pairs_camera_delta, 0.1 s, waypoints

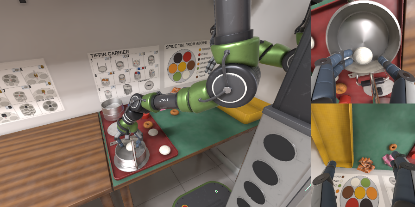R 364 -212 869, -3 77 64, -83 33 -44, 126, tips 0 -75 146, 12 74 147, -12 74 147. L -120 194 700, 3 85 53, -100 6 -4, 59, tips 0 44 145, 12 -33 146, -12 -31 146. Base. Camera 570, -4 -86 -50

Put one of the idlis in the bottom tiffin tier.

R: position x=+0 y=+0 z=+0 rotation rx=-0.1 ry=+0.1 rz=+0.6 | L: position x=+0 y=-1 z=+0 rotation rx=+0.0 ry=-0.2 rz=+0.1 grip=+2 thumb thumb_x=+0 thumb_y=+2 thumb_z=+0 index index_x=+0 index_y=+0 index_z=+0 middle middle_x=+1 middle_y=+0 middle_z=+0 | base forward=+0 left=+0 turn_left=+0.0
